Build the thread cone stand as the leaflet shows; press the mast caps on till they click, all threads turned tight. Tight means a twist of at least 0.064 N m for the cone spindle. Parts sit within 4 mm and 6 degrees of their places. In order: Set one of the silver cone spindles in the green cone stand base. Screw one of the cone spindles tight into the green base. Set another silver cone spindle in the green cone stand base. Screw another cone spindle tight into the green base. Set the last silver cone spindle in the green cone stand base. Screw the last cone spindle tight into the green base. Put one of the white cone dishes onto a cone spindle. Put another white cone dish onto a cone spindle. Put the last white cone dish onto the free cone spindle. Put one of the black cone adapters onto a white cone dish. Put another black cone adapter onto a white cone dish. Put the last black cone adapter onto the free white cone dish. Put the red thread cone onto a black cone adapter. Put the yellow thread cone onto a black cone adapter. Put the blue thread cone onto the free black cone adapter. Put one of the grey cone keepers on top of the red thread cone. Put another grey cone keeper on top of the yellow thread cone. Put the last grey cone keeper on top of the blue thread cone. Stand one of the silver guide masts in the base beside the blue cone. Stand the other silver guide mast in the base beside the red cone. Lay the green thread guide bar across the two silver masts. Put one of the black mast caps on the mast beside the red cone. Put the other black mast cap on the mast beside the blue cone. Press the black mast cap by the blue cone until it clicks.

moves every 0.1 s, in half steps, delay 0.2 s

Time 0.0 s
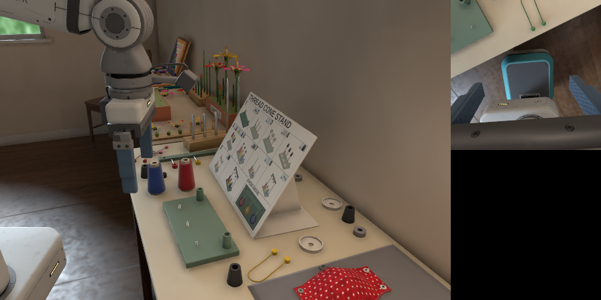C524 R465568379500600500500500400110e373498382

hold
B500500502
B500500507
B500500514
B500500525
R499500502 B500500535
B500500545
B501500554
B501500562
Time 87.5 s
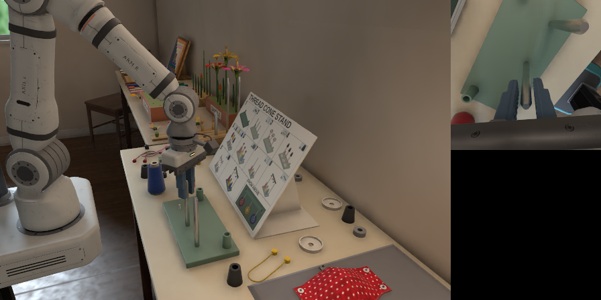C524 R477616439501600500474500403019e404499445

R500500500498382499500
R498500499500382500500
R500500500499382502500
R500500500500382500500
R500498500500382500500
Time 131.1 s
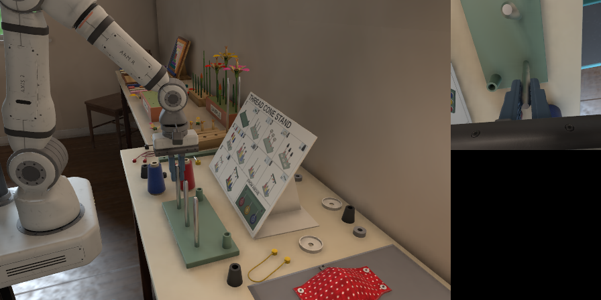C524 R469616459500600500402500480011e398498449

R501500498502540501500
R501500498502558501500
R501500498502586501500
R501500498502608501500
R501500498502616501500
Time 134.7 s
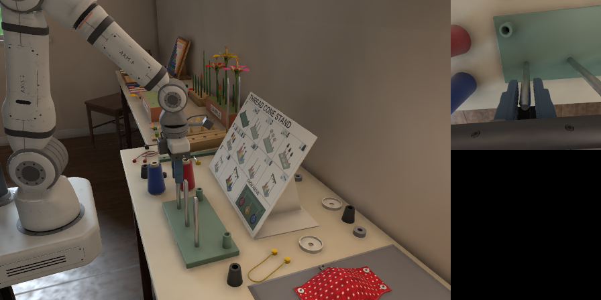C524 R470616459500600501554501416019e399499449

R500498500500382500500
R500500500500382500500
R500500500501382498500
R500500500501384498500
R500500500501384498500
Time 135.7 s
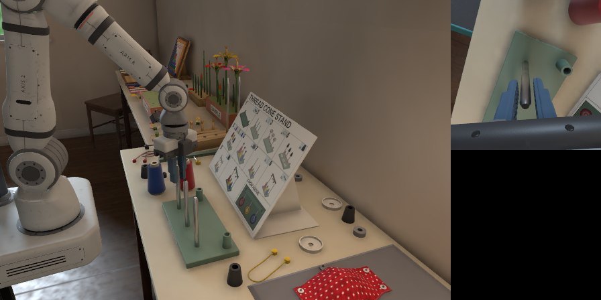C524 R470616459500600500548500588019e399499449

R498500499500488500500
R500500500500498500481
R500500500500500500500
hold
R500500500
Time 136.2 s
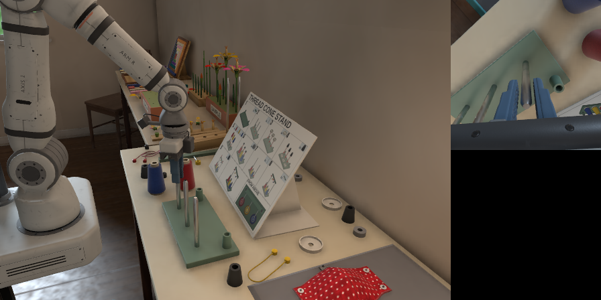C524 R470616459500600501520499598016e398498449

hold
R500500500500530500500
R500500500502574501500
R500500500502604501500
R500500500502614501500
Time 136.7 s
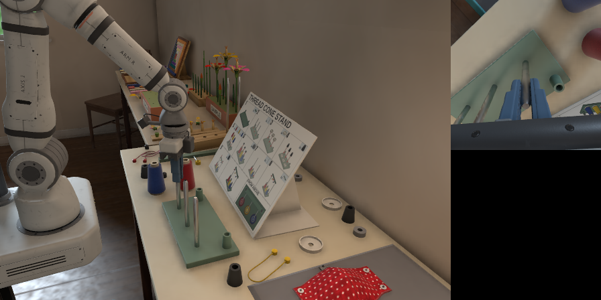C524 R470616459500600500533500594011e398498449

R500500500501616503500
R500500500501618503500
R500500500502618501500
R502500501502618501500
R502500501502616501500
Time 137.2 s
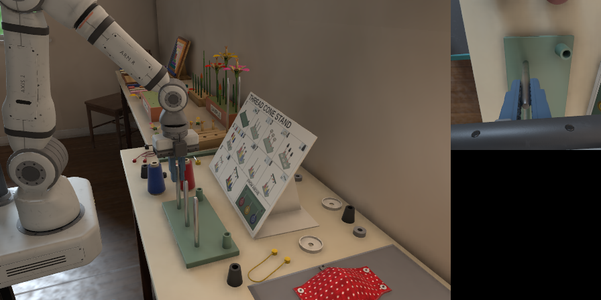C524 R469616459500600500599500513011e398498449

R502500501502616501500
R502500501502616501500
R502500501502618501500
R502500501502618501500
R502500501502618501500
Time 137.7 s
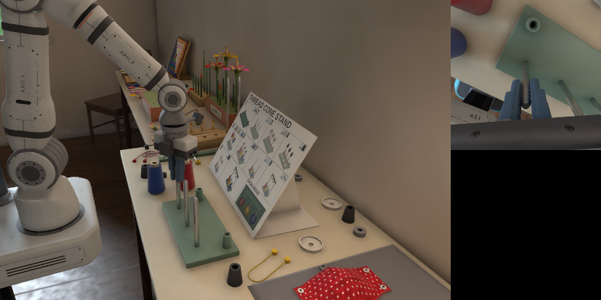C524 R469616459500600500570500429011e398498449

R502500501502616501500
R503500499502616501500
R503500499502616501500
R503500499502618501500
R503500499502618501500
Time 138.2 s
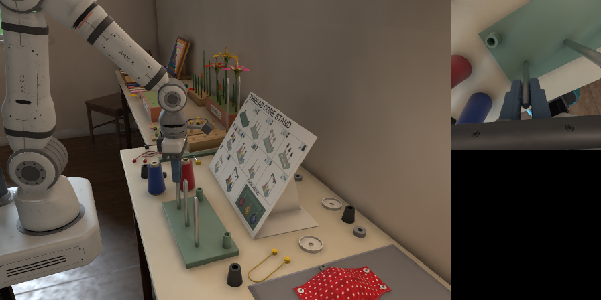C524 R469616459500600500476500403011e398498449

R503500499502616501500
R503500499502616501500
R503500499502616501500
R503500499502618501500
R501500498502618501500
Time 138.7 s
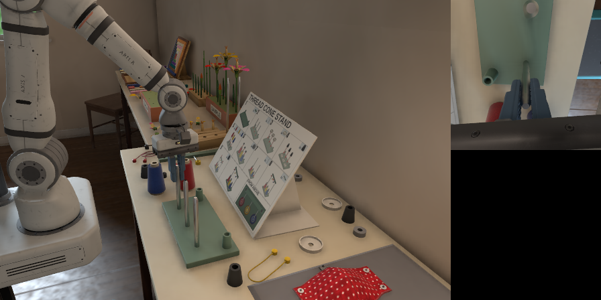C524 R469616459500600500402500480011e398498449

R501500498502618501500
R501500498502616501500
R501500498502588501500
R501500498500544500500
hold
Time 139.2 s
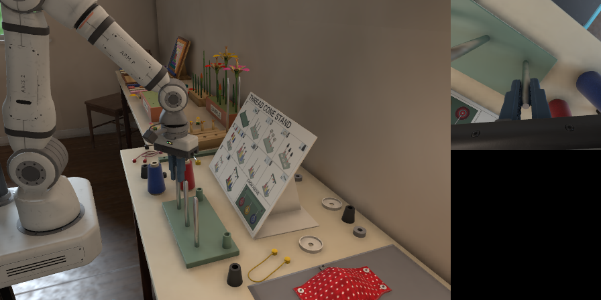C524 R469616459500600501424500565011e398498449

R501500498500502500500
R501500498500502500511
hold
hold
hold
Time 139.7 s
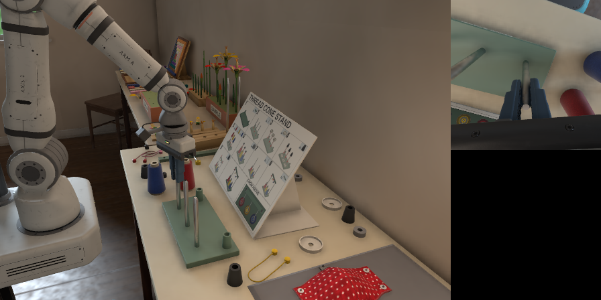C524 R469616459500600501432500573017e398498449

hold
hold
R499484502
R501466503
R500446500500498500500
R501438496500498500540
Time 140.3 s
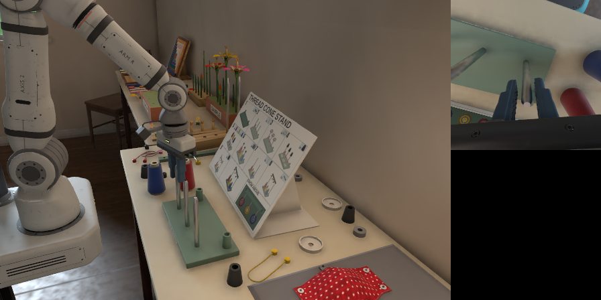C524 R469613459500600501432500573022e396498448

R507436488500500500540
R517442472503500499540
R539456444506498496540
R559472418507498494540
R576488407507498492533
